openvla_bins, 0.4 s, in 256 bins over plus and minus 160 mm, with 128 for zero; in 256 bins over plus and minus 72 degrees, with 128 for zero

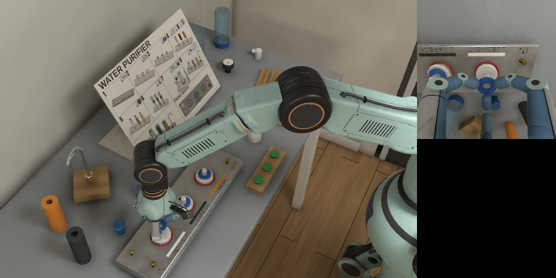R -124 218 1283, 1 67 75, -87 37 -32, 29, tips 0 -22 132, 20 11 132, -19 11 132. Base. Camera 1189, 0 -66 -75

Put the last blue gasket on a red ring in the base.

129 133 132 128 127 127 45 128 128 128 128 128 128 128 128 128 128 128 128
